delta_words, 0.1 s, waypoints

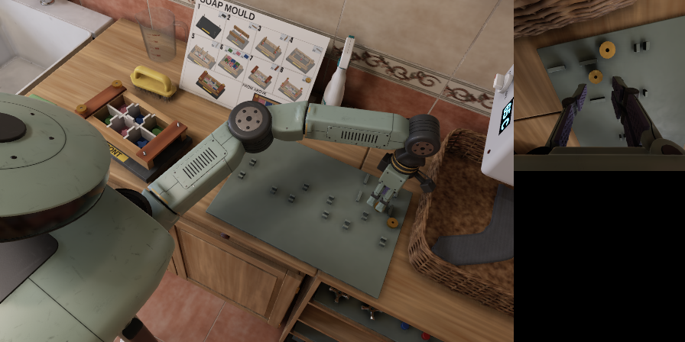R 385 839 512, -1 100 -1, -63 -1 -78, 42. Base. Camera 911, 6 82 57, 100 -7 0

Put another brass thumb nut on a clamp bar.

R right 11 down 12 near 1 tipaway 0 B500500500
